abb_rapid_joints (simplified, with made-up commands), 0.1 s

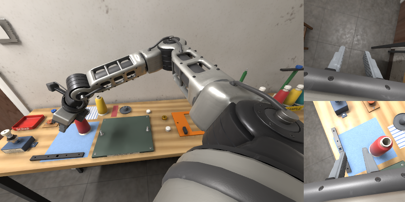R joints 102 42 -110 106 -109 48 42, 533 -110 911, 50 30 -81, 52 -85 1, 36. L joints 127 78 -111 133 -102 100 96, 367 356 1002, 33 33 -88, 71 -71 0, 42. Torso joints 353. Base. Head -52 36. Camera 94 -69 1242, 50 -64 -59, -79 -62 0
T_ROB_R: MoveAbsJ [101.6,42.5,-109.6,106.4,-109.1,47.6,42.2], v10, fine, tool0;
T_ROB_R: g_MoveTo 36.1;
T_ROB_L: MoveAbsJ [127.2,78.0,-110.7,133.5,-101.8,100.4,95.7], v10, fine, tool0;
T_ROB_L: g_MoveTo 42.2;
Set_torso [352.9];
Set_base [0.0,0.0,0.0];
Set_head [-52.0,36.0];

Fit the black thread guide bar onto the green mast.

T_ROB_R: MoveAbsJ [99.3,30.2,-109.1,94.6,-97.5,51.5,31.7], v500, fine, tool0;
T_ROB_L: MoveAbsJ [127.2,78.0,-110.7,133.5,-101.8,100.4,95.6], v10, fine, tool0;
